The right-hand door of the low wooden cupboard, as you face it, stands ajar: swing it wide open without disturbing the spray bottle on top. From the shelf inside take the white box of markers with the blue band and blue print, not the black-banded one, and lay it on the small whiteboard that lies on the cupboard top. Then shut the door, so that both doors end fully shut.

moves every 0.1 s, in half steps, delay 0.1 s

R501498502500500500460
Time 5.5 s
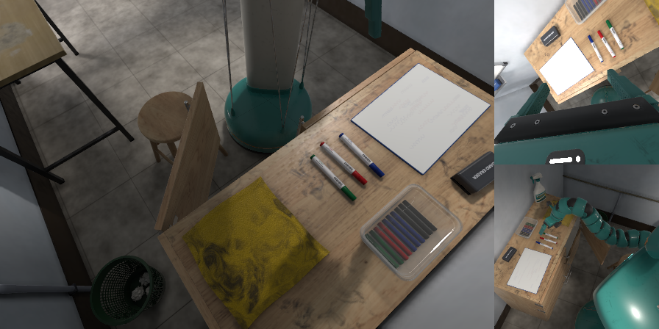C564 R561565340532592480407527474110e511532392

R491510493498506501460e508514508
R472526480492514501460e521534524
R451544467488522503460e536556539
R433560457485530505460e545572539
R419572454482536508460e541578539
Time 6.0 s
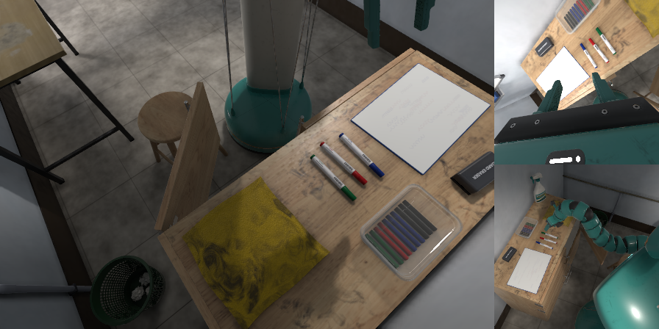C564 R553572335529591471405525484047e515538396

R412576458482536510463e524578535
R409572465481534512500e516574532
R407570473481532512500
R404568480481532512500
R403568488483530512500
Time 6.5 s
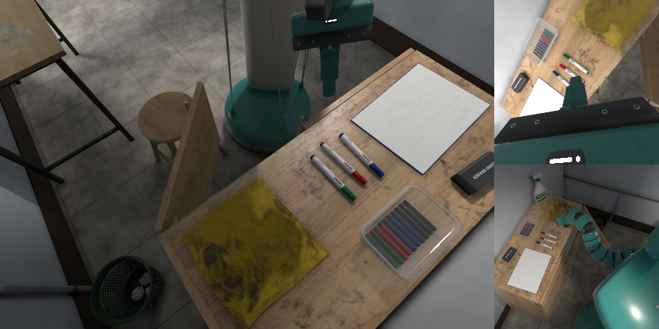C564 R530591325511587451402518510000e521557405

R403568498484528513500
R400566506484526513500
R404564515484522513500
R401560523487520515500
R404556531487518515500
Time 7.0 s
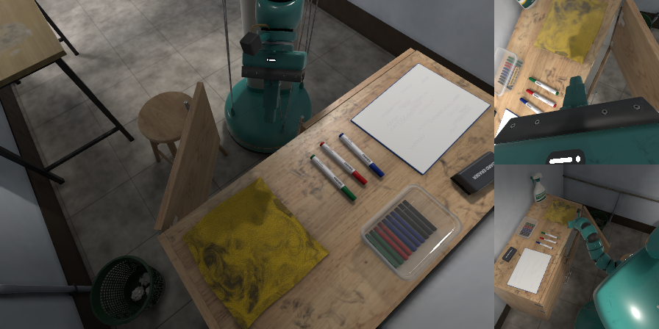C564 R504609326490579440405510530000e517577414

R405558537489516514500
R406552541488514512500
R407554547490514513500e454572555
R410552550490512513500e434584555
R410550550490512513500e415588554
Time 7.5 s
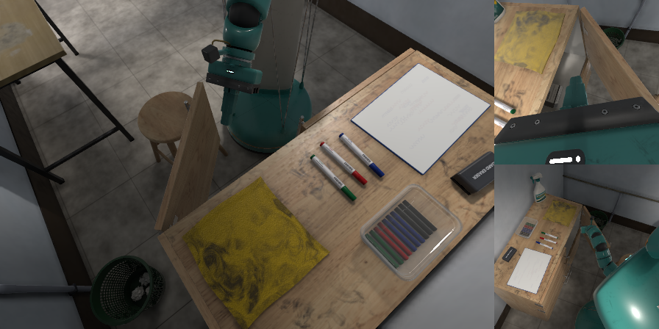C564 R482622335475572436409504541000e508594428

R422542542491510510500e419570548
R444530531494506507500e433548536
R468518521498504505500e458528523
hold
hold
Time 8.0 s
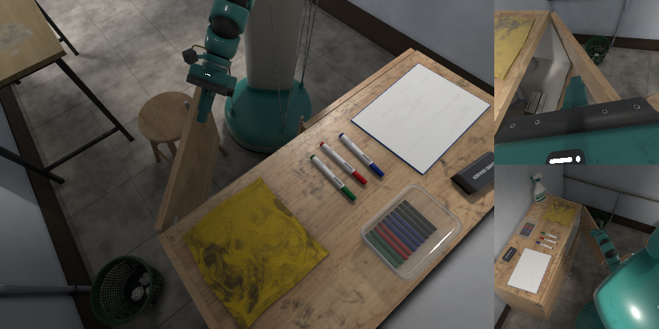C564 R463632344465566434412500547000e490610438

hold
R501498502
hold
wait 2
R497520503498500501500
R493544503
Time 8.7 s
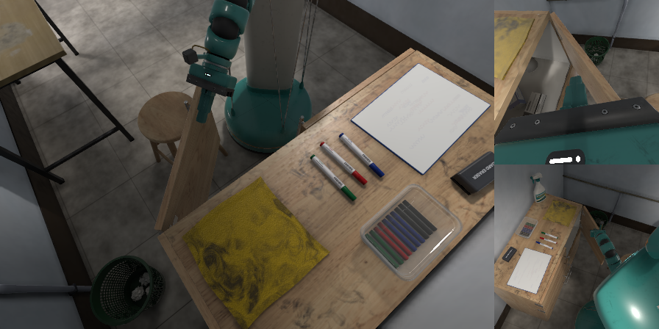C564 R463633344465566434412500547000e489610438

R486558504
R482556503
R473540507500502500500
R462516508
R450502511500504500500e457508508
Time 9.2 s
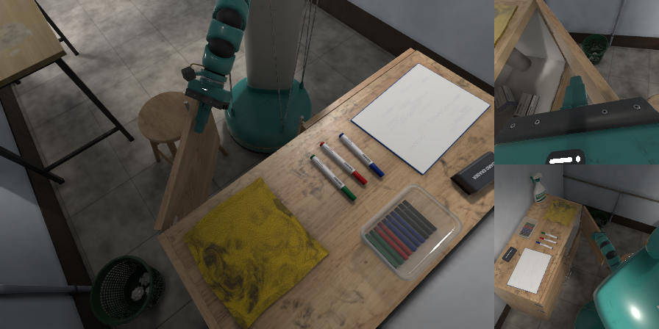C564 R458645345464565434412500548000e486615441

R438498514500506500500e449508507
R427498512498506501500e449506503
R423498507498508501500e441506499
R418498503500508500500e430504495
R419496498500506500500e433500492
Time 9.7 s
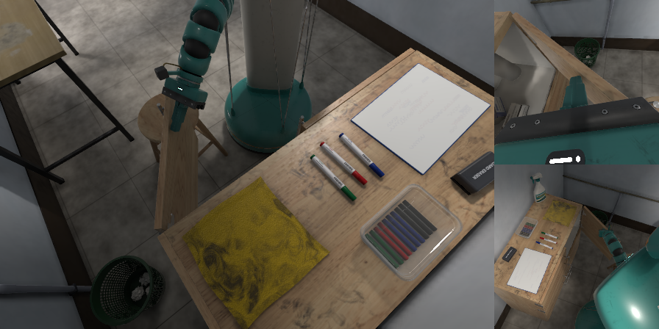C564 R439645347460565435415500553000e473617442

R419496494498506501500e428496490
R419498489e429496487
R421498484499502503500
R424498481499502503500
R430498478e435488480
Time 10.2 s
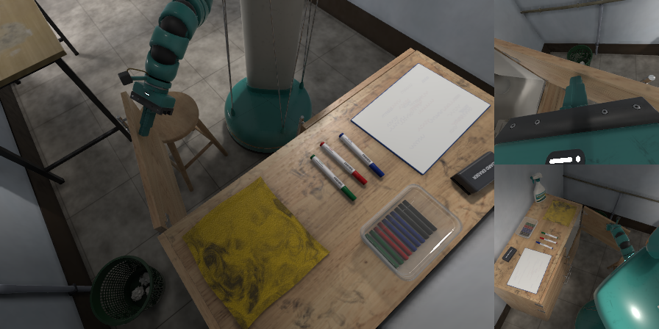C564 R417645343458564436417500556000e454617439

R435498476498500501500e433486481
R441494475e447486479
R450496476498498501500e463490479
R461498475e472490480
R466496478497498503500e469488483
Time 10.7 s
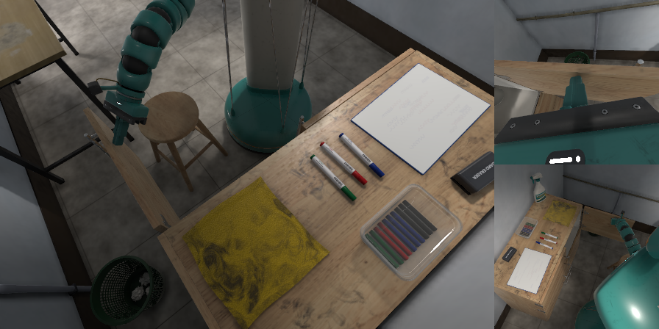C564 R401645336458563435417501555000e440613433

R472498481e465486489
R478500484498496501500e471490489
R479498483498496501500
R480496485
R489498490
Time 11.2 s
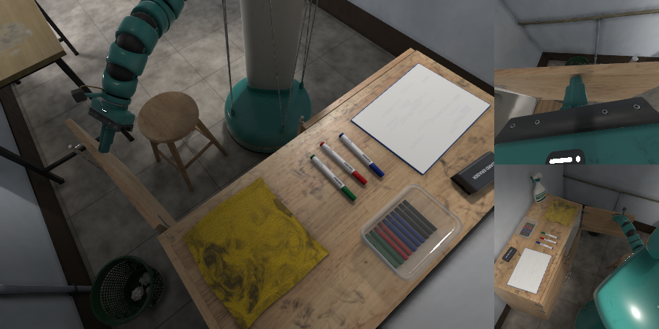C564 R394645331458562433416501554000e433610428

R497496497
hold
R503496501
hold
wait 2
R504496500
